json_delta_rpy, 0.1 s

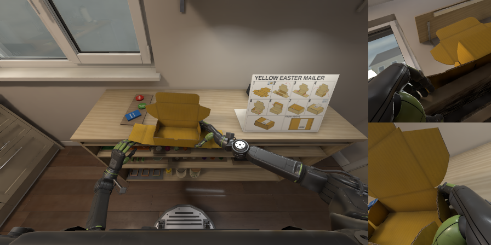R 480 -60 883, 8 92 -39, 99 -4 11, 96, tips 16 -22 117, 22 120 114, 5 115 121, -12 113 119, -28 110 98. L 440 270 823, 86 -45 -23, -20 12 -97, 39, tips 15 -20 125, 21 -74 126, 4 -73 125, -12 -74 122, -27 -76 109. Base. Head 0 49. Camera 99 -1 1407, 66 0 -75, 0 -100 0

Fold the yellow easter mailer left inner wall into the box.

{"left": {"position": {"x": 0.6, "y": -0.1, "z": 10.7}, "rotation": {"roll": 0.5, "pitch": 0.7, "yaw": -2.4}}}
